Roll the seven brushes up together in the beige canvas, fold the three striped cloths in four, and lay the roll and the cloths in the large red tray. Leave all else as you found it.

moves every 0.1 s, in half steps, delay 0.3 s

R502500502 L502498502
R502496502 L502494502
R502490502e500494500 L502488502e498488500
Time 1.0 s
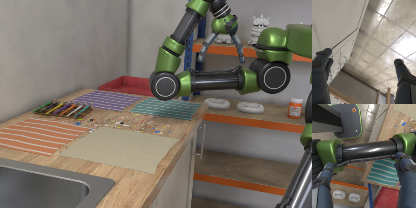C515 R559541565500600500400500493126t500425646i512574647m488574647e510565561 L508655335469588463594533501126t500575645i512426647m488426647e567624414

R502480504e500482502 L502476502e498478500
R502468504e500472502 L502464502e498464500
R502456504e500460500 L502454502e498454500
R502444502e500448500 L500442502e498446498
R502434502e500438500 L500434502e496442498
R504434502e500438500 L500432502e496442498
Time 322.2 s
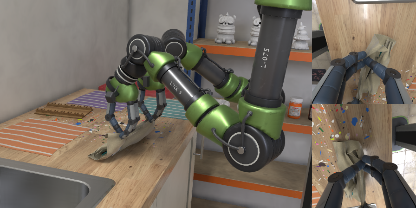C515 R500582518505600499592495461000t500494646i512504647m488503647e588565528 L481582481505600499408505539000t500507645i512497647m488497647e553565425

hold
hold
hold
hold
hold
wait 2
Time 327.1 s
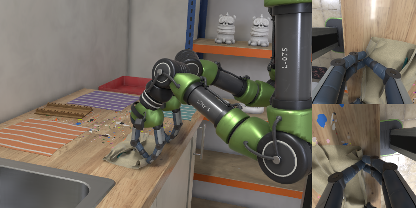C515 R513597515510599497594490468000t500494646i512504647m488503647e605564532 L499597475510599497406510532000t500507645i512497647m488497647e567563411

Rt500515492i500489494m500488494 Lt500485492i500510494m500511494
Rt500502496i500501497m500501497 Lt500498497i500498498m500499498
Rt500488499i500513499m500513499 Lt500511500i500486500m500487500
Rt500484501i500514500m500517500 Lt500515500i500485500m500486499
Rt500483502i500516501m500518501 Lt500516501i500484501m500483500
Rt500491501i500509501m500510501 Lt500508501i500491501m500490501
Rt500497500m500504500 Lm500495501
Ri500501500 Li500499500
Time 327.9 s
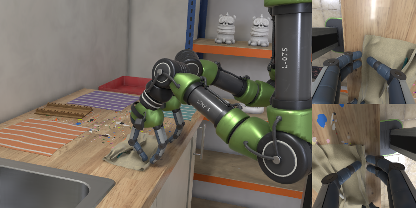C515 R513597515510599497594490468015t500483645i512515646m488515646e605564532 L499597475510599497406510532014t500517645i512485646m488486646e567563411

Rt500501500
Rm500499500
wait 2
R502490500 L500490498
R502478500 L500478498
R502462500 L502462500
R500448500 L502448500
R494434502502500504500 L496434500500500504500
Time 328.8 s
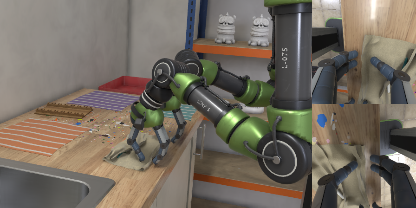C515 R513597515510599497594490468026t500478646i512521647m488521647e605564532 L499597475510599497406510532026t500522646i512479647m488479647e567563411

R489428509502500506500 L486426501500500506500
R475428518505500508500 L472428502503500508500
R464436528503500508500 L460436503503500508500
R452444535503500508500 L448446503503500508500
R447452540503500508500 L442454504503500508500
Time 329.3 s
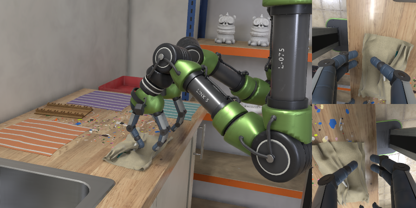C515 R512586515508600497594492468026t500478646i512521647m488521647e601564531 L498586475508600498406508532026t500522646i512479647m488479647e565564414

R447462540503500508500 L442462504503500508500
R450472537 L446470504
R462480531502500504500 L456478503500500506500
R471486522502500504500 L468486502
L482492501
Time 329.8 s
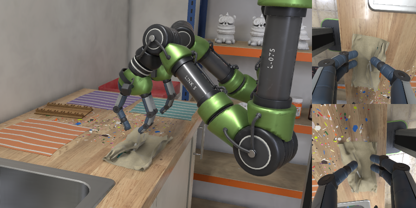C515 R503575522502600499595497468026t500478646i512521647m488521647e590565528 L488575476503600500405503532026t500522646i512479647m488479647e557565422

hold
hold
R500498500
hold
hold
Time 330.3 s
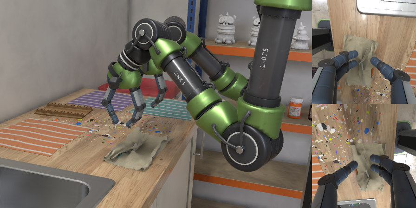C515 R497573527500600500595500468026t500478646i512521647m488521647e584565528 L481572477500600500405500532026t500522646i512479647m488479647e553565426

hold
R494500494t500505500i500496500m500496500 L500504498
R485500485500498500500i500495500m500495500 L498510498
R470504474t500505500i500495500m500495500 L494518496
R460510467500496500500t500503499i500498499m500498499 L492526495500498500500
R451516459500496500500t500508497i500494498m500494498 L489534493
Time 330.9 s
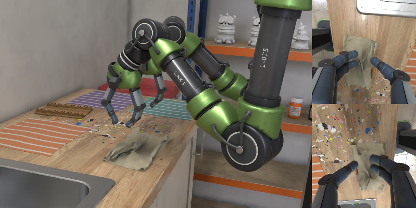C515 R496572527500600500595500468022t500480646i512519647m488519647e584565528 L481573477500600500405500532026t500522646i512479647m488479647e553565426

R447524455500494500500t500501500i500499500m500499500 L488542495500496500500
R447532455500492500500t500499501 L486548497
R449540457500492500500m500502501 L486554499
R453550461498492500500 L488556501500498500500
R462558466498492500500t500499500 L488556503500498498500
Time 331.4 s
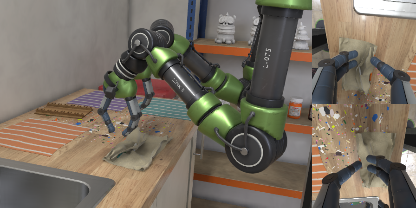C515 R486576519501600500596500471010t500487644i512514646m488514646e577564526 L478579476500600500405501531026t500522646i512479647m488479647e554565424

R472558474498492500500 L490550503
R481554481498494500500 L492542503500500496500
R489544487500496500500 L496532502
R493532492500496500500 L498522502
R498518496500498500500
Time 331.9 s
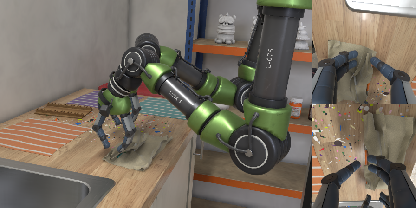C515 R478587512502600500597498476014t500484645i512515646m488515646e572563525 L475591476502600499405502530026t500522646i512479647m488479647e556565423

hold
hold
hold
R504504500
R506512500500502500500
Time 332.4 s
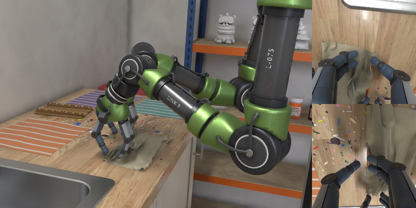C515 R476592511502600500598498478014t500484645i512515646m488515646e572563524 L475594476503600499405503530026t500522646i512479647m488479647e556565423

R508518499500504500500
R506520500500504500500
R504520500500504500500
R502520500
R500518500500498500500
R498516502500494500500
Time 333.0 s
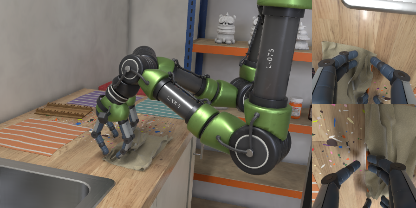C515 R477595511502600500597498476014t500484645i512515646m488515646e574563525 L475594476503600499405503530026t500522646i512479647m488479647e556565423

R496512502500492500500
R496510502m500501501
R498510502500494500500i500500501
L500500500
Rm500501501
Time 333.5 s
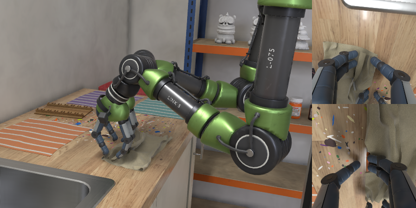C515 R476597511502600500597498478014t500484645i512515646m488514646e574563525 L475594476503600499405503530026t500522646i512479647m488479647e556565423

hold
hold
Ri500498502m500502500
hold
hold
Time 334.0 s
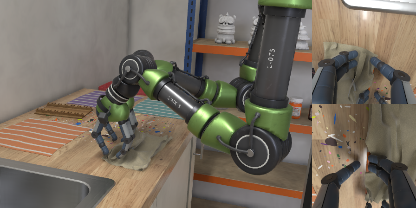C515 R476597511503600500598497480015t500484645i512517646m488515647e573563525 L475594476503600499405503530026t500522646i512479647m488479647e556565423

Ri500498501
hold
Ri500497500
hold
Ri500497499
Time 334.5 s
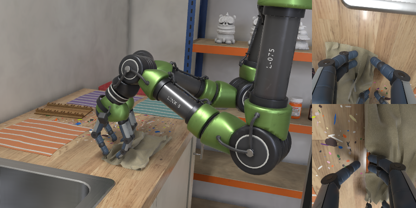C515 R476598511503600500598497480015t500484645i512516648m488515646e573563525 L475594476503600499405503530026t500522646i512479647m488479647e556565423

hold
Rm500503501
hold
R502506502500500502500i500497499
hold
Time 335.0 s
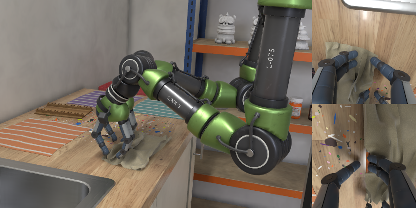C515 R476598511503600500598497480014t500484645i512516647m488515646e573563525 L475594476503600499405503530026t500522646i512479647m488479647e556565423

hold
hold
Rm500504502
hold
hold
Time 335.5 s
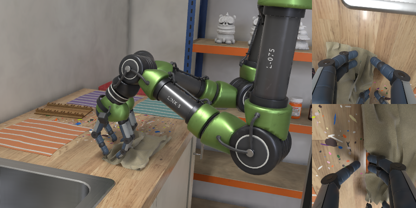C515 R476598511502600500598498480014t500484645i512515647m488515646e573563525 L475594476503600499405503530026t500522646i512479647m488479647e556565423

hold
hold
hold
Ri500497499
hold
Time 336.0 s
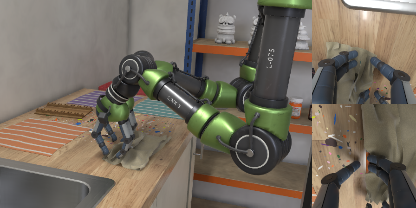C515 R476598511502600500598498480014t500484645i512515647m488515647e573563525 L475594476503600499405503530026t500522646i512479647m488479647e556565423

Rm500504501
hold
hold
hold
Rm500505501
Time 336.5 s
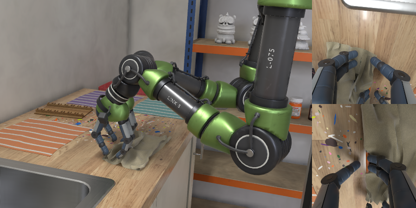C515 R476598511502600500598498480014t500484645i512515646m488515647e574563525 L475594476503600499405503530026t500522646i512479647m488479647e556565423

hold
hold
Ri500497500
Rm500505502
hold
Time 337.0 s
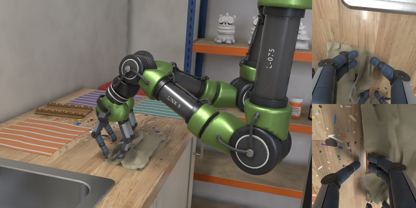C515 R476598511502600500598498480014t500484645i512515646m488515646e574564525 L475594476503600499405503530026t500522646i512479647m488479647e556565423

hold
hold
hold
hold
hold
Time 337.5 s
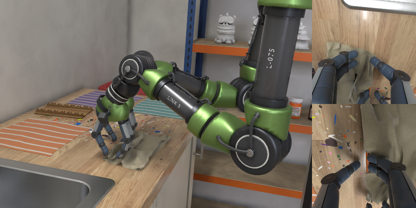C515 R476598511502600500598498480014t500484645i512515647m488515647e574563525 L475594476503600499405503530026t500522646i512479647m488479647e556565423

hold
Ri500498500
hold
hold
hold
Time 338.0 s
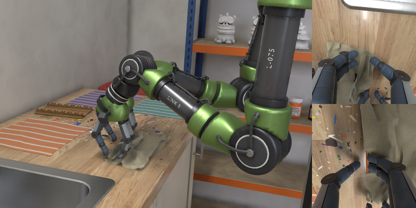C515 R476598511502600500598498480014t500484645i512515647m488515647e574563525 L475594476503600499405503530026t500522646i512479647m488479647e556565423

hold
hold
hold
hold
hold
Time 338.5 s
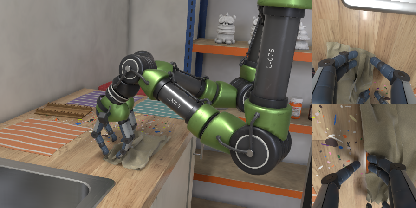C515 R476598511502600500598498480014t500484645i512515647m488515647e574563525 L475594476503600499405503530026t500522646i512479647m488479647e556565423

hold
Ri500498499
Rm500504501
hold
hold
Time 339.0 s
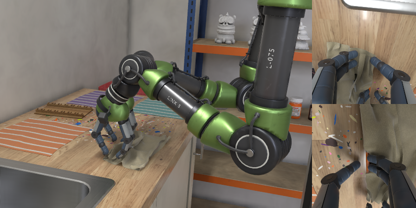C515 R476598511502600500598498480014t500484645i512515647m488515647e574563525 L475594476503600499405503530026t500522646i512479647m488479647e556565423

Ri500498500
hold
hold
hold
hold
hold
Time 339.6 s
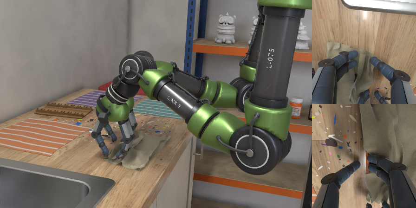C515 R476598511502600500598498480014t500484645i512515646m488515647e574564525 L475594476503600499405503530026t500522646i512479647m488479647e556565423

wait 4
R502500500
R500496500
R496494500
R492496503500498502500i500499500
R492498503500496502500
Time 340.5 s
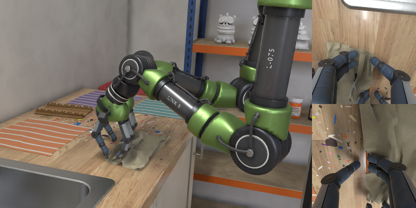C515 R476598511502600500598498480014t500484645i512515646m488515647e574564525 L475594476503600499405503530026t500522646i512479647m488479647e556565423

R492498503
Ri500499500m500501500
hold
R500500500m500499500
Rm500498499
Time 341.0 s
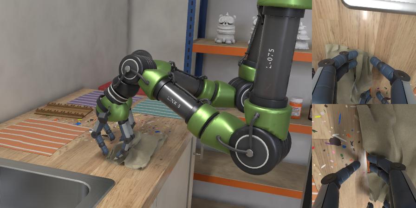C515 R474597511502600500598498482016t500484645i512515647m488518647e572563525 L475594476503600499405503530026t500522646i512479647m488479647e556565423

Rm500497499
hold
hold
hold
R502490500500500498500t500498500i500501500m500501500 L502502500502500500500
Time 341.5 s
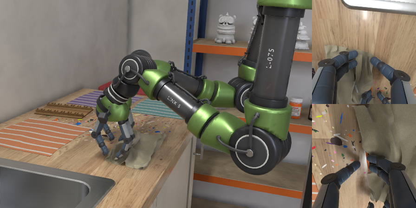C515 R474597511502600500598498482015t500484645i512515647m488516647e572563525 L475594476503600499405503530026t500522646i512479647m488479647e556565423

R502482500498500496500t500490500i500511500m500510500 L502504498504500498500
R504476500497500490500t500484500i500519500m500515500 L500510498506500498500
R506476496495500486500t500487500i500515500 L500514498508500497500
R513480489495502480500 L502514498
R521488481492502476500 L502512498
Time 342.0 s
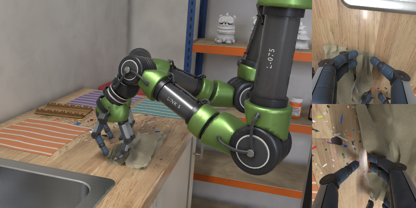C515 R474596511503600499598497482019t500481646i512516647m488517647e571563525 L475595476503600500405503530026t500522646i512479647m488479647e556565423

R528494476492502476500 L502508500
R530498474495502478500 L502506500
R531500478495502482500
R527498480497500486500 L504502500
R521498485497500492500
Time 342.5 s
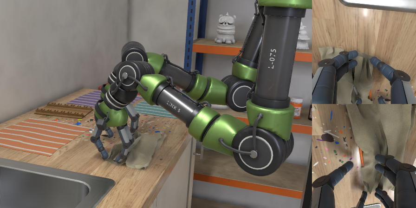C515 R477593508517598495597482481045t500468646i512531647m488531647e566562524 L474597476505600504405503530026t500522646i512479647m488479647e557565422

R515498489498500494500
hold
hold
hold
hold
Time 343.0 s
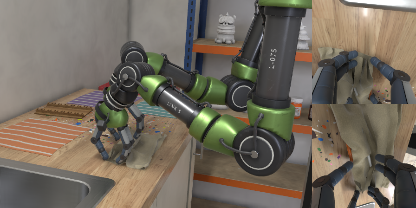C515 R482593505525597492595474481046t500468646i512531647m488531647e565562523 L475598476504600504405503530026t500522646i512479647m488479647e558565422

R504500498 L506496502498500502500
R504502498 L512492501496500502500
R506506498 L514492503494500504500
R506508498 L514496503492500505500
R504510500 L510504503
R504510500 L506510502
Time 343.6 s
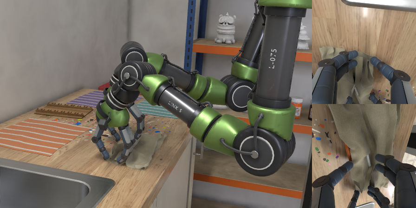C515 R482593504525596492595474481046t500468646i512531647m488531647e565562523 L475598476504600503405503530026t500522646i512479647m488479647e558565421

R502508500 L504512500
L502510500
hold
hold
hold
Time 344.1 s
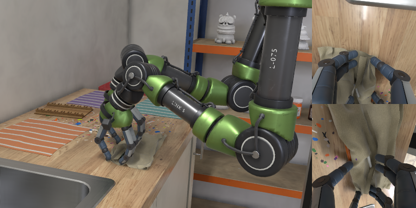C515 R483595504525596492595474481046t500468646i512531647m488531647e566562523 L477599477502600500405502530026t500522646i512479647m488479647e559565421

Rt500499500
Lt500501500
R502500500
hold
hold
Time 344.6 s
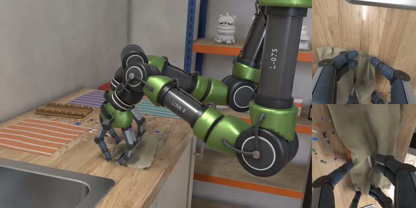C515 R483595504525596492595474481046t500468645i512531647m488531647e566562523 L477599477501600500405501530025t500521645i512479647m488479647e559565421

hold
R502500504
R503500510
R505500516
R505500518 Lt500502501
R505500520
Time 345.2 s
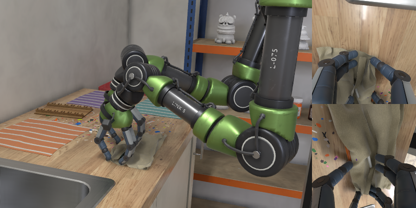C515 R483595504525596492595474481046t500468645i512531647m488531647e566562523 L477599477501600500405501530026t500522645i512479647m488479647e559565421

R505500520
R505500520
R505500520
R505500520
R505500520
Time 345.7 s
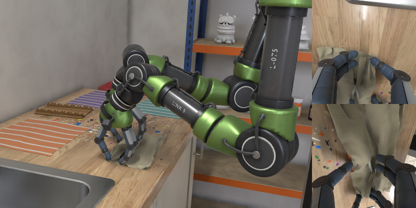C515 R483596508525596492595474481046t500468645i512531647m488531647e567562524 L477599477501600500405501530026t500522645i512479647m488479647e559565421

R505498516
R505498512 Lt500502501
R503498508t500501500
hold
R502500502
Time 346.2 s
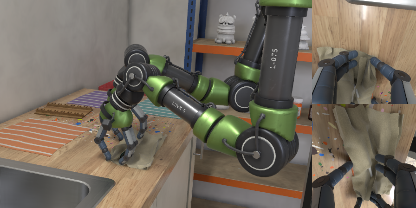C515 R484596512525596492595474481046t500468645i512531647m488531647e568562525 L477599477501600500405501530026t500522645i512479647m488479647e559565421

hold
hold
hold
Rt500499500
R502498500t500504500i500495500m500496500
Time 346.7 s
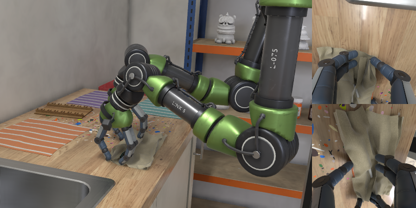C515 R484596513525596492595474481046t500468645i512531647m488531647e569562525 L477599477501600500405501530026t500522645i512479647m488479647e559565421

R502490500502500504500t500508500i500492500m500493500
R504480500503498510500t500507499i500495499m500495499
R506472498505496520500t500514496i500490497m500490497
R508470495508496526500t500518494i500486496m500486496 Lt500502502
R511476491510494533500t500515495
R515482489511492537500t500494503i500503502m500503502
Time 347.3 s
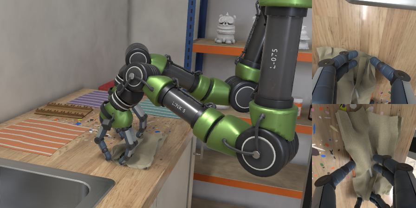C515 R484594513523597493595476481034t500474645i512526647m488526646e569563525 L477599477501600500405501530026t500522645i512479647m488479647e559565421

R519488489513492539500t500497503i500501502m500502502 Lt500503501
R521492489513492539500t500490504i500505503m500506503
R517494491508494528500t500496502i500502501 Lt500503500
R510496495505496516500
Rt500498501
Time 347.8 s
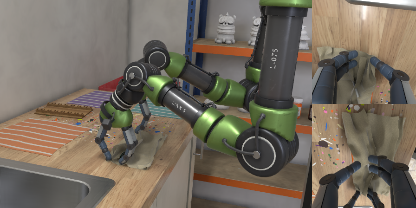C515 R486590511501600500599499485018t500483644i512518645m488518645e581565526 L477598477501600500405501530026t500522646i512479647m488479647e559565421

hold
hold
L502500500500500500500
hold
hold
